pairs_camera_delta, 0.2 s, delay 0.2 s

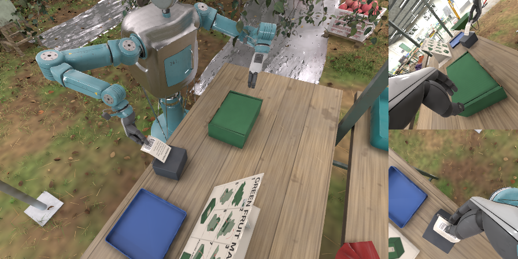R -197 54 828, 77 64 -5, -34 48 81, 0, tips 16 40 124, 20 52 125, 4 52 125. L 276 -226 969, 7 62 78, 32 -75 58, 30, tips 15 -24 125, 21 -69 125, 4 -69 125. Base. Camera 810, -6 -62 -78

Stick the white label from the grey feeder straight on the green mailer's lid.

R: position x=+66 y=-47 z=-21 rotation rx=+0.3 ry=+1.4 rz=+1.9 thumb thumb_x=+0 thumb_y=+8 thumb_z=-3 index index_x=+0 index_y=-4 index_z=-2 middle middle_x=+0 middle_y=-2 middle_z=-1 | L: position x=+0 y=+0 z=+0 grip=+1 thumb thumb_x=+0 thumb_y=+0 thumb_z=+0 index index_x=+0 index_y=+0 index_z=+0 middle middle_x=+0 middle_y=-1 middle_z=+0 | base forward=+0 left=+0 turn_left=+0.0
